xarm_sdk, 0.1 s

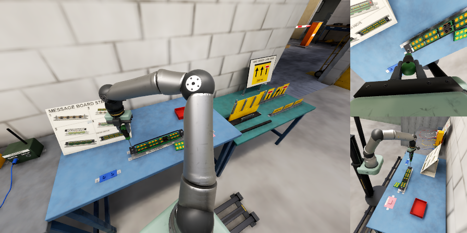R 520 49 224, 0 -2 -100, -56 -83 1, 31. Base. Camera 1 100 713, 61 -44 -66, -59 -81 0
arm.set_servo_cartesian([520.2, 49.3, 223.9, 179.2, -0.5, -34.3])
arm.set_gripper_position(240)
base.move(0.0, 0.0, 0.0)

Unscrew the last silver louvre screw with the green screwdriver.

arm.set_servo_cartesian([520.1, 49.3, 228.6, 179.7, -0.5, -46.3])
arm.set_gripper_position(167)
base.move(0.1, 0.1, 0.0)
